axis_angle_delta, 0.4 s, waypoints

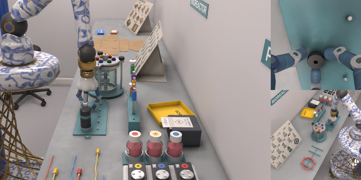R 401 -93 27, -1 0 -100, 88 -47 -1, 32, tips 0 -24 146, 21 12 147, -21 12 147. Base. Camera 702 -1297 668, -7 91 -41, 100 9 3

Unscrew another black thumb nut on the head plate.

position: 0.8 1.5 5.9; rotation: -0.02 -0.02 -1.00 18.7; gripper: 3.2; thumb: 0.0 0.0 0.0; index: -0.1 0.0 0.0; middle: 0.1 0.0 0.0
base: 0.0 0.0 0.0
